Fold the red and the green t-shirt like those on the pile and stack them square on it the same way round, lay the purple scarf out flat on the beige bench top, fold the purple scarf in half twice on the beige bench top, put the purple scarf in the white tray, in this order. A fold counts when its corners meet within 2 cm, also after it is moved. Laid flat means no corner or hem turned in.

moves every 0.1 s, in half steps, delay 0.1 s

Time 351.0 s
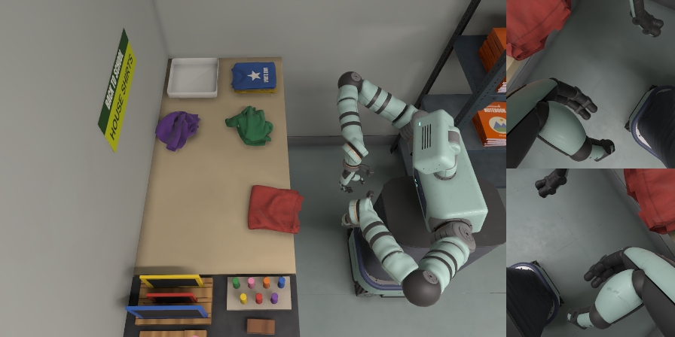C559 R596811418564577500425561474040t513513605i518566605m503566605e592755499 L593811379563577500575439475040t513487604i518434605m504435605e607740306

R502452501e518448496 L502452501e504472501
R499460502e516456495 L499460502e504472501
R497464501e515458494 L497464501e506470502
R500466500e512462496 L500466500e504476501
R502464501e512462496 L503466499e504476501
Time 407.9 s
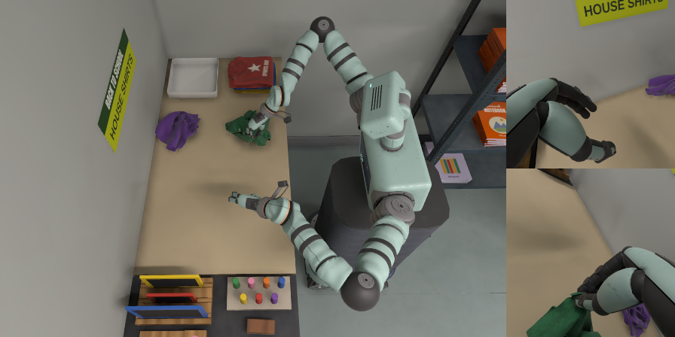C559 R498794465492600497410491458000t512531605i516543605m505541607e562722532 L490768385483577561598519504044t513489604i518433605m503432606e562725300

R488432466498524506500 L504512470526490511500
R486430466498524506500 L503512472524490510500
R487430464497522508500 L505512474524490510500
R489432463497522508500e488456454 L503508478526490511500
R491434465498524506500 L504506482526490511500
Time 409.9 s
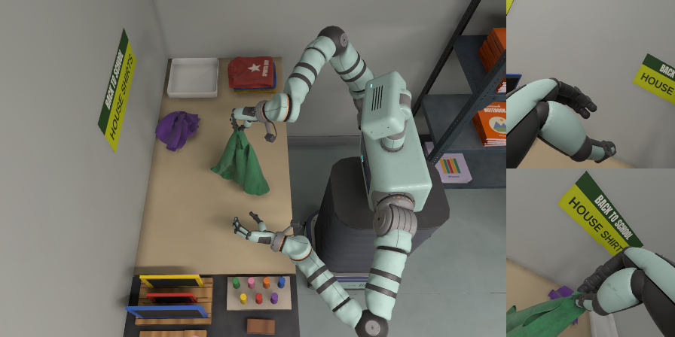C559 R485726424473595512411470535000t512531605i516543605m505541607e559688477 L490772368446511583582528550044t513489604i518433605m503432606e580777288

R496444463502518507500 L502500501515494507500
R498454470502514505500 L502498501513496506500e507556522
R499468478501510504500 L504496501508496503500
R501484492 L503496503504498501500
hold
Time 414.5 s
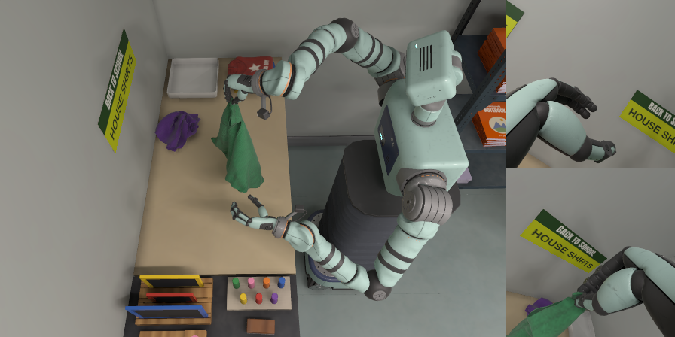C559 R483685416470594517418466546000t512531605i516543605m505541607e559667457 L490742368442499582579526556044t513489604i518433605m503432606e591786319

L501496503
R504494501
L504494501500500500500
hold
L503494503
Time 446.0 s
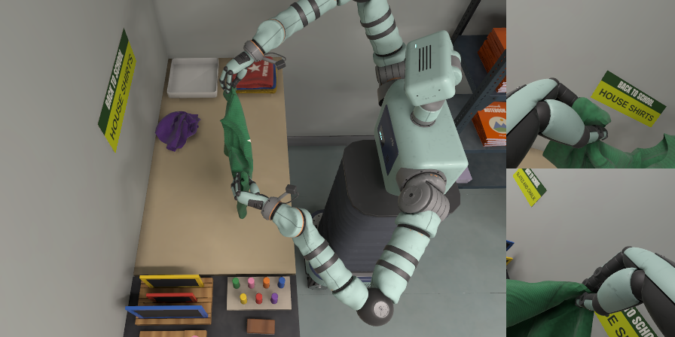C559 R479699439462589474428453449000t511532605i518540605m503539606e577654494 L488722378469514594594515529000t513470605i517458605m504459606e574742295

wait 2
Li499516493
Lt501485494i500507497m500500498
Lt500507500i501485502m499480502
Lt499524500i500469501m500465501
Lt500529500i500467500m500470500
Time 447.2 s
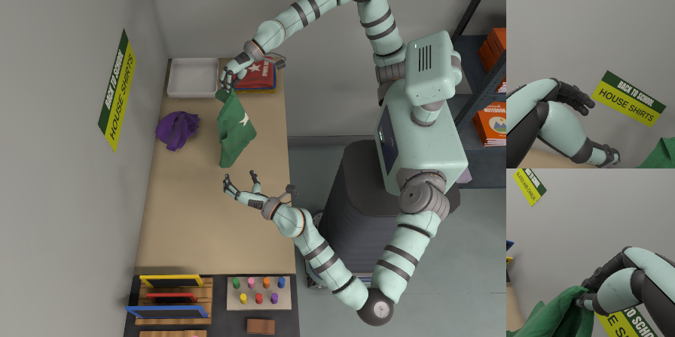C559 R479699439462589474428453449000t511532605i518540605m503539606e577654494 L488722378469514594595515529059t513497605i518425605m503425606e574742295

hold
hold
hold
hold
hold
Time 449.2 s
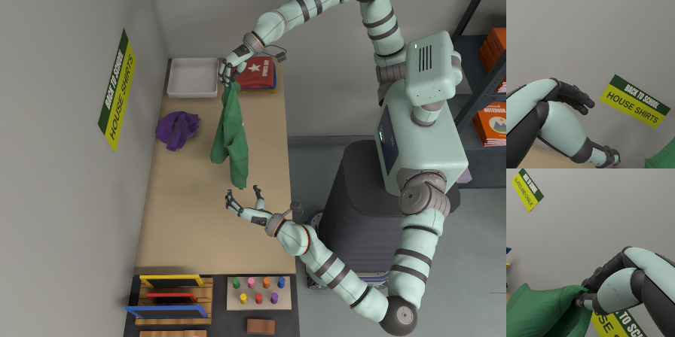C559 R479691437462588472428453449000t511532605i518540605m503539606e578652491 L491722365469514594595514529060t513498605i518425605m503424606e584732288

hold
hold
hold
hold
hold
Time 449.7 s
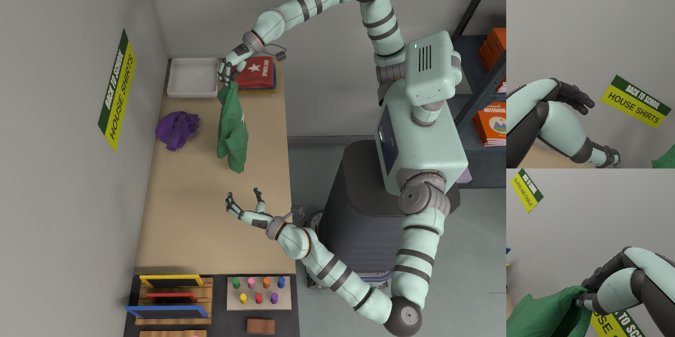C559 R479691437462588472428453449000t511532605i518540605m503539606e578652491 L491722364469514594595513529060t513498605i518425605m503424606e586731287

R503496503
hold
hold
hold
hold
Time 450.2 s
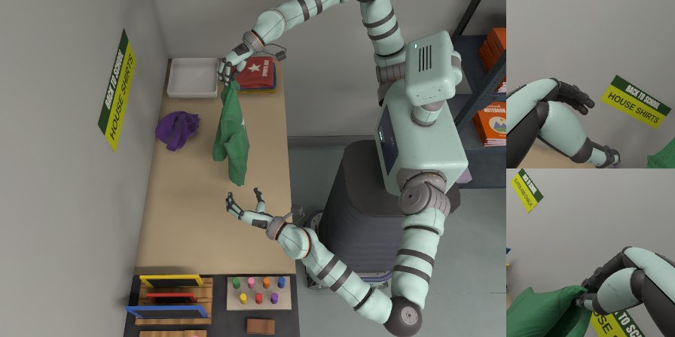C559 R479690437462588472428453449000t511532605i518540605m503539606e578652491 L491722364469514594595514529060t513498605i518425605m503424606e586731287

hold
hold
hold
hold
hold
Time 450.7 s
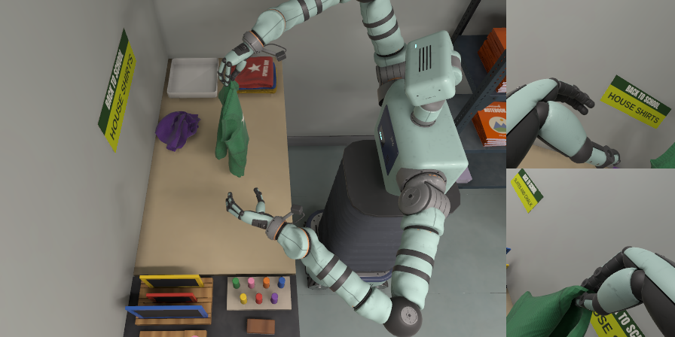C559 R479690437462588472428453449000t511532605i518540605m503539606e578652491 L491722364469514594595514529060t513498605i518425605m503424606e586731287

hold
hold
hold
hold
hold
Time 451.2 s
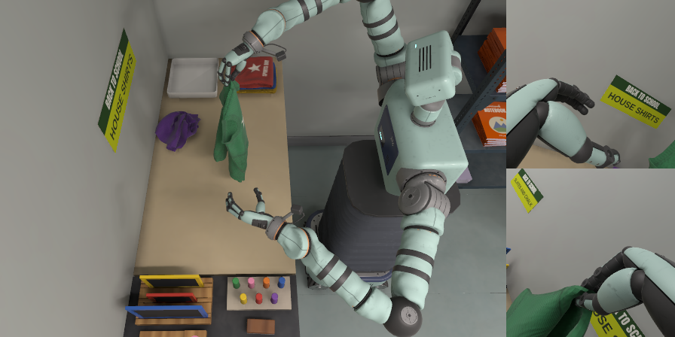C559 R479690437462588472428453449000t511532605i518540605m503539606e578652491 L491722364469514594595514529060t513498605i518425605m503424606e586731287

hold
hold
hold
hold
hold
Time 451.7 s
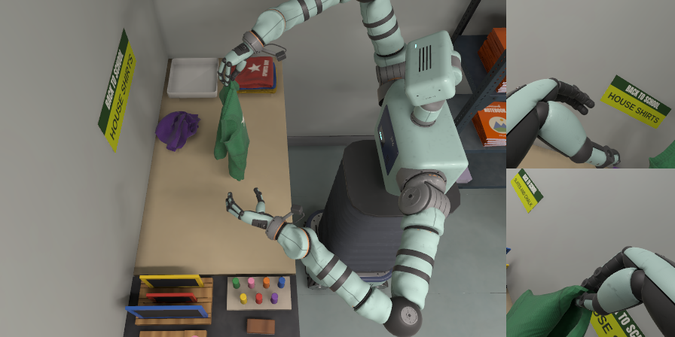C559 R479690437462588472428453449000t511532605i518540605m503539606e578652491 L491722364469514594595514529060t513498605i518425605m503424606e586731287

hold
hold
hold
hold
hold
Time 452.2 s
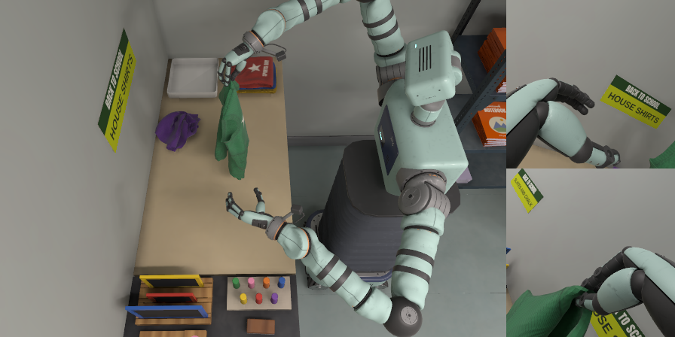C559 R479690437462588472428453449000t511532605i518540605m503539606e578652491 L491722364469514594595514529060t513498605i518425605m503424606e586731287

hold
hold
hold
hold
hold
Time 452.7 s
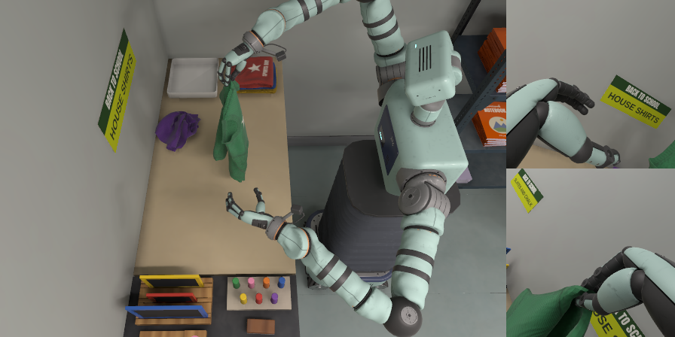C559 R479690437462588472428453449000t511532605i518540605m503539606e578652491 L491722364469514594595514529060t513498605i518425605m503424606e586731287

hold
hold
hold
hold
R504492499 L503514503
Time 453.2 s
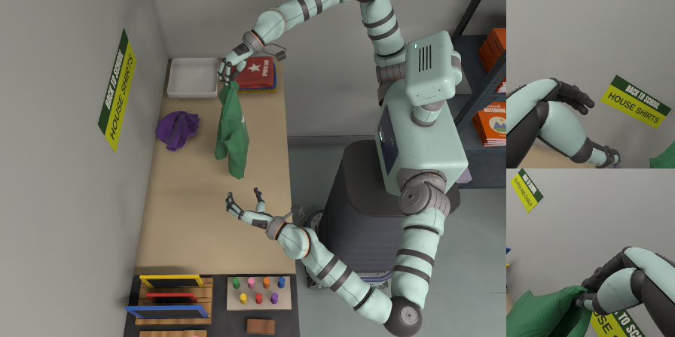C559 R479690437462588472428453449000t511532605i518540605m503539606e578652491 L491722364469514594595514529060t513498605i518425605m503424606e586731287

R503488497 L507530504
R503484492 L508544507
R501482490 L509552511
R501482490500502500500 L509554516
R503482491 L506552519
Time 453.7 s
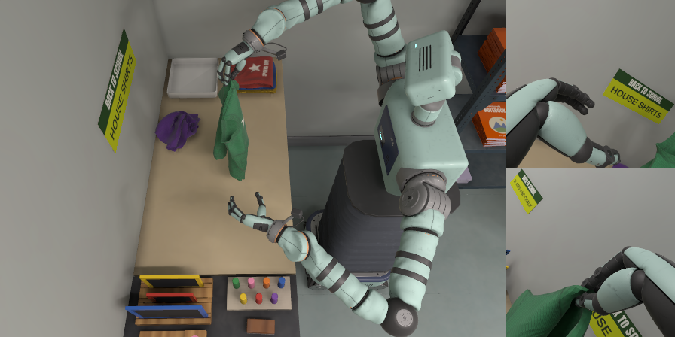C559 R479688435462588472428453449000t511532605i518540605m503539606e578652489 L492732365469514594595514529060t513498605i518425605m503424606e586740289

R503482491 L506550521
R501484490 L504548525
R501484490 L503546528
R501486490 L503546535
R501486490 L502544539
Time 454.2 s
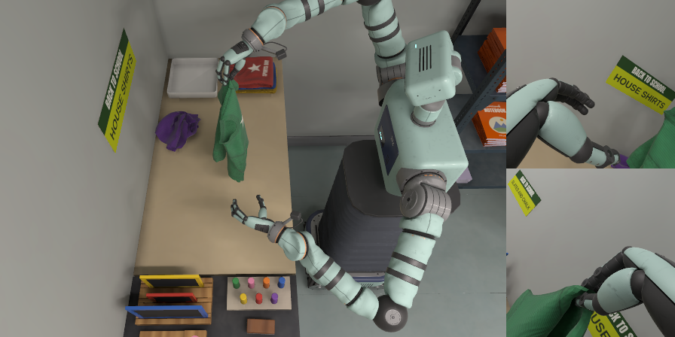C559 R479684432462588473428453449000t511532605i518540605m503539606e579651485 L493746371469514594595514529060t513498605i518425605m503424606e587756294

R501486490 L503540541
R503490492 L503530535
R503492497 L504518527
L504508514
L502500505
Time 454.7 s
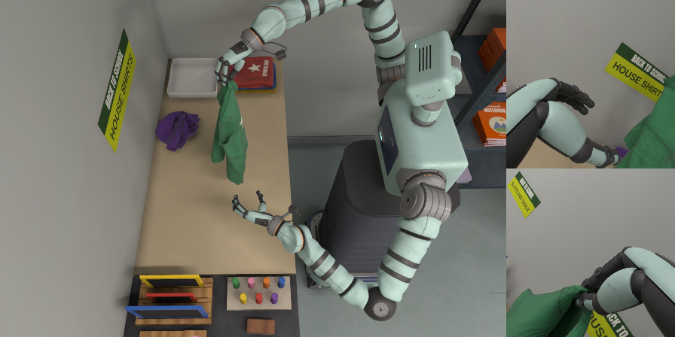C559 R478682429462588473428453449000t511532605i518540605m503539606e578651483 L493757380469514594595514529060t513498605i518425605m503424606e586769302

hold
hold
hold
hold
hold
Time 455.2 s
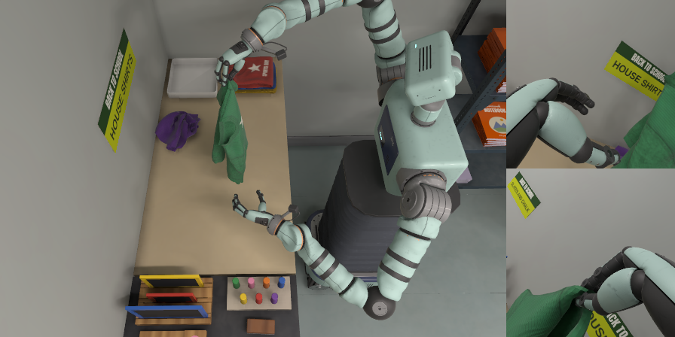C559 R478682429462588473428453449000t511532605i518540605m503539606e578651483 L493757381469514594595514529060t513498605i518425605m503424606e586769303

hold
hold
R506498502500494500500e490508518 L503498503502502501500t500495500i500506500m500505500
R508498501499490502500e483514530 L504498506502504501500
R509498503497486501500e481518538 L505498510500506500500m500505500
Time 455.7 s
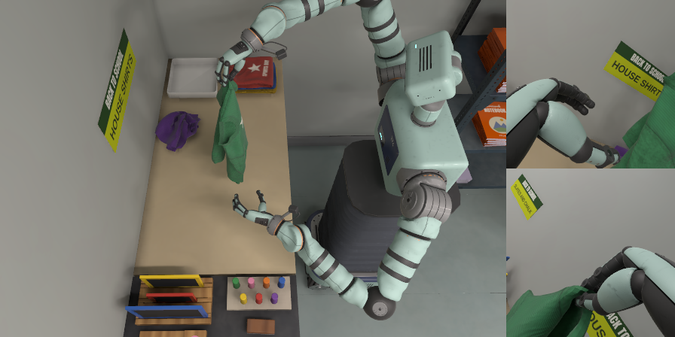C559 R479682428462588472429453447000t511532605i518540605m503539606e578651484 L493757381470513594595513528056t513496605i518427605m503426606e586769302

R509498503496484501500e477522543 L507498511500508500500t500496500i500503500m500504500
R509496503495482502500e476526545 L507498511500508500500i500503500m500501499
R511498504496480501500 L509498511501508498500t500490500i500507500m500503499
R512498502497480501500 L509498511503508499500t500499500i500501500m500501500
R512498502497482503500 L508498509502508501500t500499500i500498500
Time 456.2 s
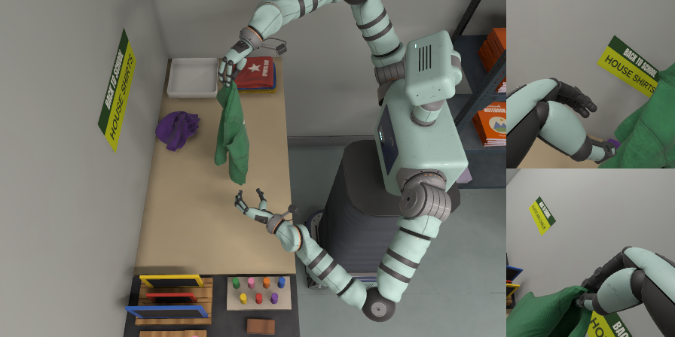C559 R481682428467587462441450437000t511532605i518540605m503539606e572658497 L495758384477513597597512521041t513487605i518435605m503432605e583764300

R513498500496482501500 L508498509500508500500t500503500
R513498500496482501500 L508498509500508500500i500498500
R510500501496482501500 L508498509502508501500
R510500501496480501500 L507498511502508501500
R510498501497480501500 L507498511501508498500
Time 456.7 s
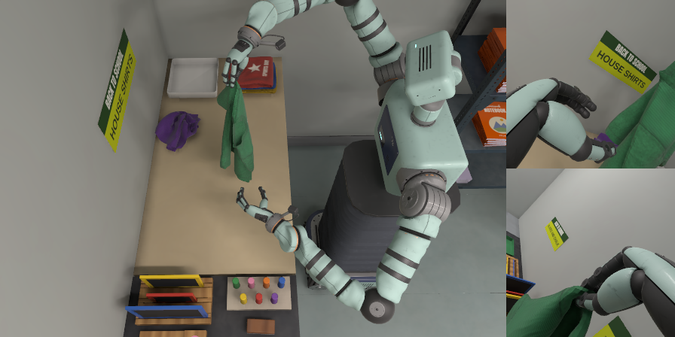C559 R484683428473585455451447430000t511532605i518540605m503539606e569663501 L496758386484511598598512515046t513490605i518432605m503432605e582761299

R512498502497482501500 L507498511501508498500
R513498500495482502500 L508498509500508500500
R513498500495482502500 L508498509502508501500
R511498499497482501500 L508498509502508501500
R511498499497480501500 L507500511500508500500
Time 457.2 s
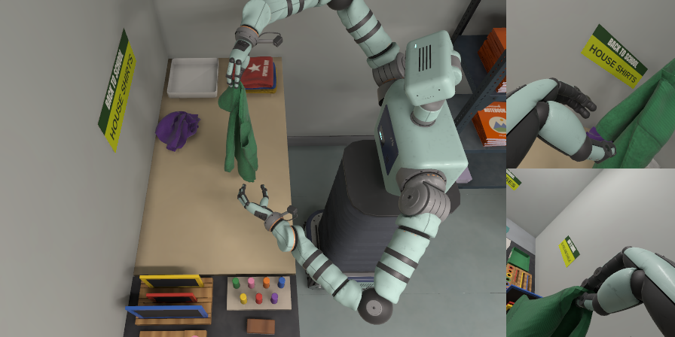C559 R486683428479583448465444425000t511532605i518540605m503539606e564668505 L498759388492510599599512507046t513490605i518432605m503432605e579755298

R511500499496480501500 L507500511501508498500
R510500501496482501500 L508498509501508498500
R510498501497482501500 L508496509500508500500
R513498500497482501500 L509498511502508501500
R513500500496482501500 L508500509502508501500
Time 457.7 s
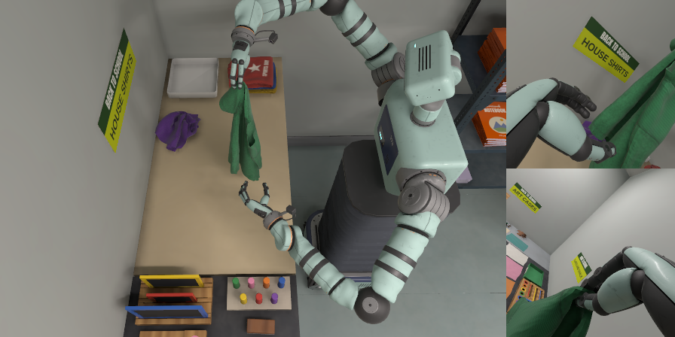C559 R488683427489581443480442421000t511532605i518540605m503539606e560673505 L499759391499510600599511500046t513490605i518432605m503432605e575750297

R511498499496482501500 L508498509500508500500
R508498501497482501500 L508498509500508500500
R511500499497482501500 L507498511500508500500
R511500499496482501500 L507498511501508498500
R513498500495480502500 L509500510501508498500
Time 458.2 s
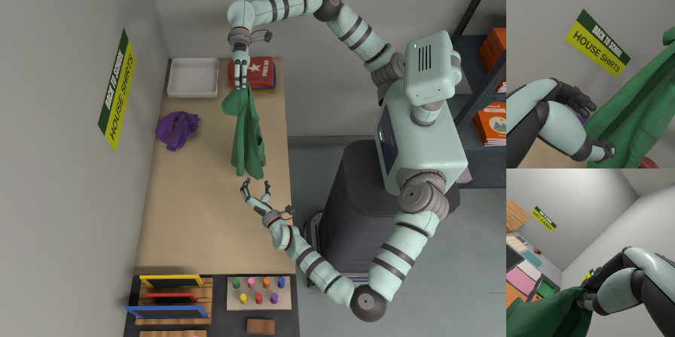C559 R491684427498579439494439421000t511532605i518540605m503539606e556677503 L501759393507508599599511492046t513490605i518432605m503432605e572746298

R513498500497480503500 L508498509502508501500
R511498499497482501500 L507498511502508501500
R511500499496482501500 L509500511500508500500
R510500501496482501500 L508498509500508500500
R508498501497486501500 L506498508500506500500
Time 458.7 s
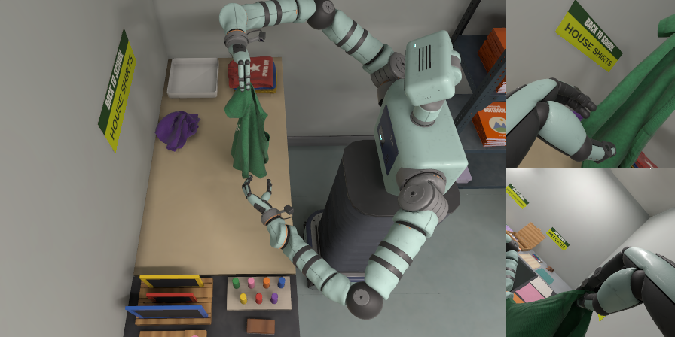C559 R493684426508577437509436423000t511532605i518540605m503540606e551681499 L502760396514507599598510485046t513490605i518432605m503432605e569743299

R508498501499492502500 L504498506500504500500
R506498500500496500500 L505496504
hold
hold
hold
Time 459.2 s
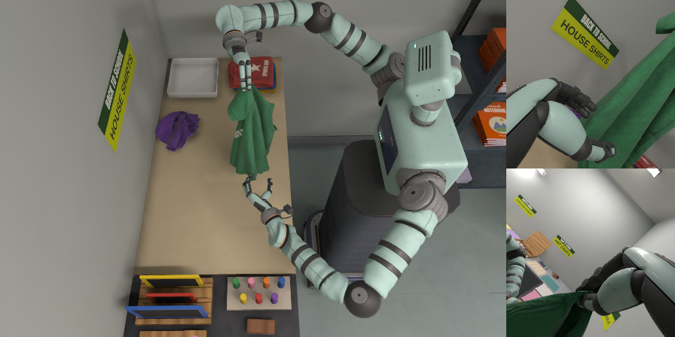C559 R494684426511577437513436424000t511532605i518540605m503540606e549682496 L503760397517507598598510482046t513490605i518432605m503432605e568742299

hold
hold
hold
hold
hold
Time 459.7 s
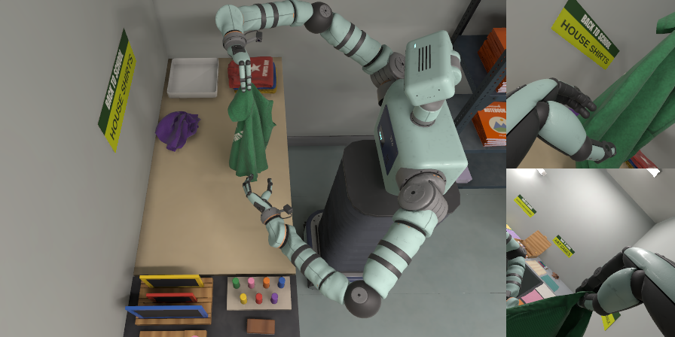C559 R494684426511577437513436424000t511532605i518540605m503540606e549682496 L503760397517507598598510482046t513490605i518432605m503432605e568742300

hold
hold
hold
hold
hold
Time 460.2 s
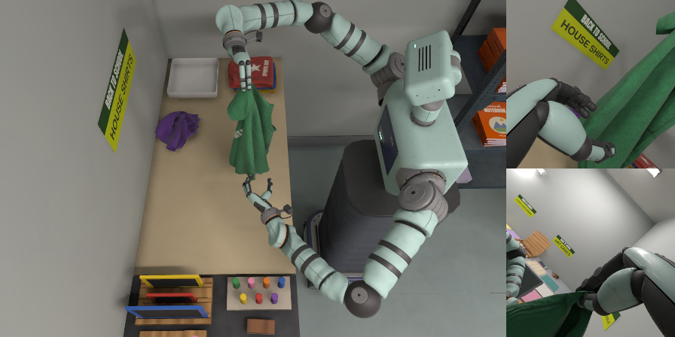C559 R494684426511577437513436424000t511532605i518540605m503540606e549682496 L503760397517507598598510482046t513490605i518432605m503432605e568742299

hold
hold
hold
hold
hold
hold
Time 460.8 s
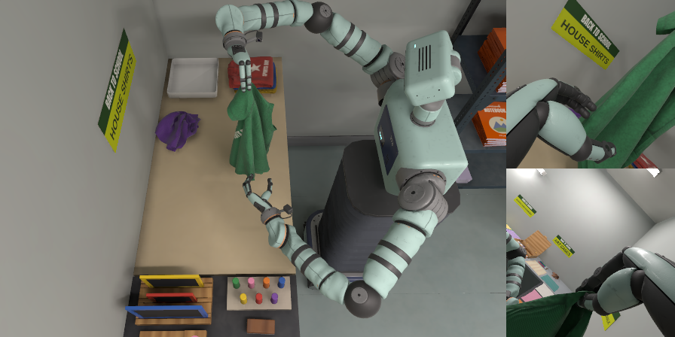C559 R494684426511577437513436424000t511532605i518540605m503540606e549682496 L503760397517507598598510482046t513490605i518432605m503432605e568742299

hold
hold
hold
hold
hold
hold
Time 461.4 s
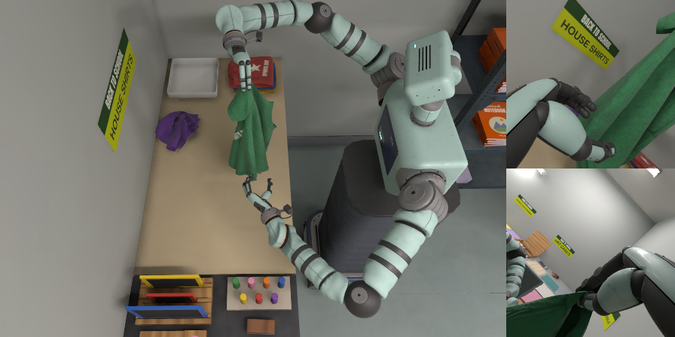C559 R494684426511577437513436424000t511532605i518540605m503540606e549682496 L503760397517507598598510482046t513490605i518432605m503432605e568742299

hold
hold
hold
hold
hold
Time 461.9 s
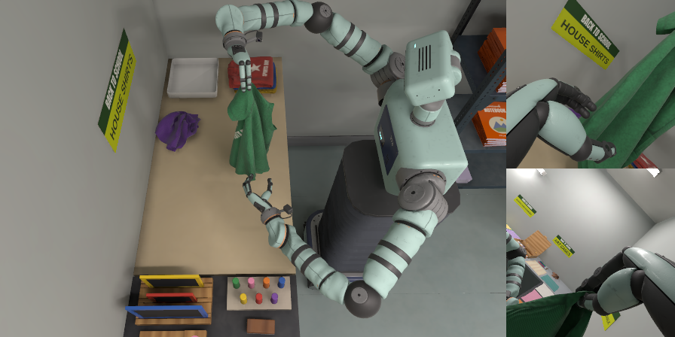C559 R494684426511577437513436424000t511532605i518540605m503540606e549682496 L503760397517507598598510482046t513490605i518432605m503432605e568742299

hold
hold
R504496501500504500500 L502496501500496500500
R501496503500510500500 L502496501500492500500
R499496504499514502500 L501496503500490500500
R497496503499516502500 L501496503500488500500
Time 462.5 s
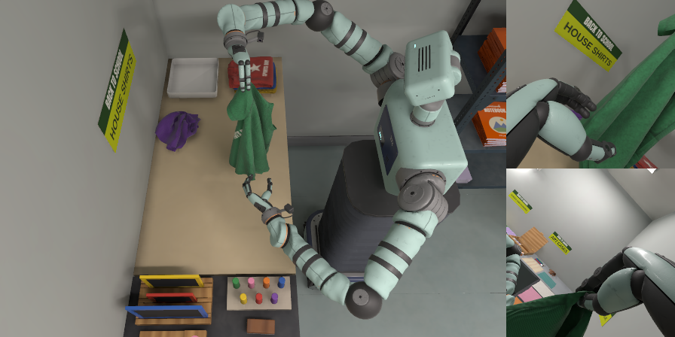C559 R493684426508577436510436424000t511532605i518540605m503540606e550681498 L503760397513507599599510486046t513490605i518432605m503432605e569744299

R494496504498518499500 L501496503500488500500
R494498504498520499500 L501496503500486500500
R495498502499520502500 L501496503499486502500
R495496502499518502500 L502496501500486500500
R495494502500518500500 L502496501500486500500
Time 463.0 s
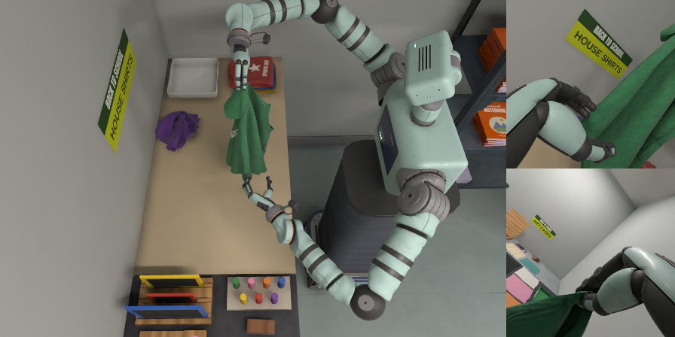C559 R490684427495576435495435424000t511532605i518540605m503540606e555679505 L502760397499507600599510500046t513490605i518432605m503432605e575757300

R494496504500518500500 L502494501500488500500
R494496504499518502500 L502494501500488500500
R495496502499520502500 L501496503500486500500
R495496502500520500500 L501496503500486500500
R494496504498518499500 L502496501500486500500
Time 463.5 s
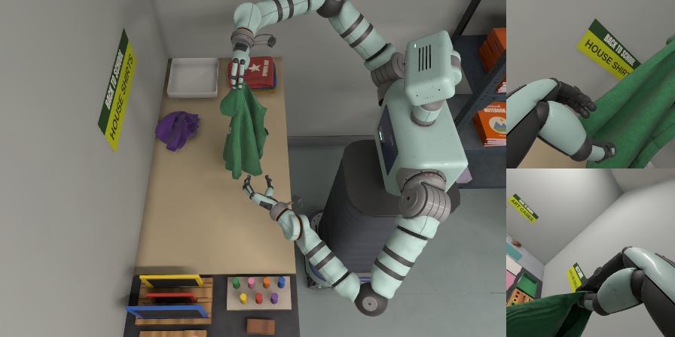C559 R488684427485576437483435426000t511532605i518540605m503539606e558677508 L501759397488508599599510511046t513490605i518432605m503432605e580768304

R493496502499518502500 L501496503499486502500
R494496500499518502500 L501496503500486500500
R495496502500520500500 L502494501500488500500
R495496502500520500500 L502496501500488500500
R496496501499518502500 L501496503500486500500
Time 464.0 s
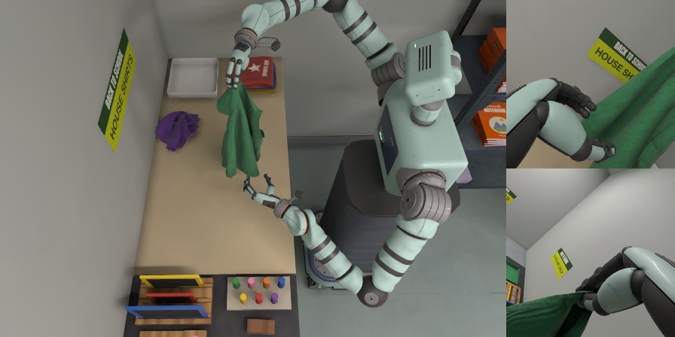C559 R485684428473575440470434431000t511532605i518540605m503539606e562674510 L501759397476508597597510523046t513490605i518432605m503432605e585779312

R496496501499518502500 L501494503498486499500
R493496502500518500500 L501496503498486499500
R493496502500518500500 L501496503499486502500
R495496502500520500500 L500496500499486502500
R495494502499520502500 L500496500500488500500
